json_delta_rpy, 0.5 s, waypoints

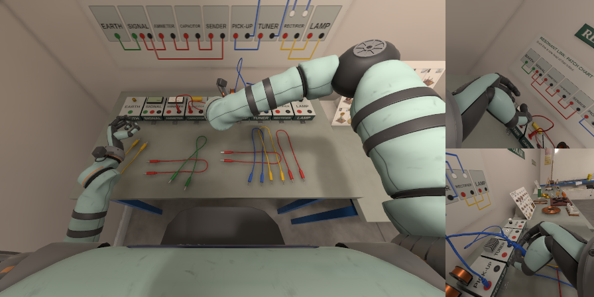R 521 -90 184, 78 -1 -63, -3 -100 -2, 0, tips 14 30 89, 16 47 91, 5 38 53. L 433 292 199, 76 -65 0, -65 -76 0, 11, tips 15 -23 90, 14 -57 91, 5 -37 62. Base. Head 0 55. Camera 105 2 576, 50 0 -87, 0 -100 0

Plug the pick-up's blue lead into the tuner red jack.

{"right": {"position": {"x": 49.2, "y": -57.4, "z": -36.5}, "rotation": {"roll": -1.7, "pitch": -21.7, "yaw": 1.3}, "thumb": {"thumb_x": 3.6, "thumb_y": 18.6, "thumb_z": -11.1}, "index": {"index_x": 4.0, "index_y": -19.0, "index_z": -14.1}, "middle": {"middle_x": 0.0, "middle_y": 0.0, "middle_z": -0.1}}, "left": {"position": {"x": 0.4, "y": -0.2, "z": 0.5}, "rotation": {"roll": 0.1, "pitch": -0.1, "yaw": 0.0}, "thumb": {"thumb_x": -0.1, "thumb_y": -0.1, "thumb_z": 0.0}, "index": {"index_x": -0.5, "index_y": -0.6, "index_z": -0.2}, "middle": {"middle_x": 0.0, "middle_y": -0.1, "middle_z": -0.7}}, "base": {"forward": 0.1, "left": 0.1, "turn_left": 0.0}, "head": {"pan": 0.0, "tilt": -0.1}}
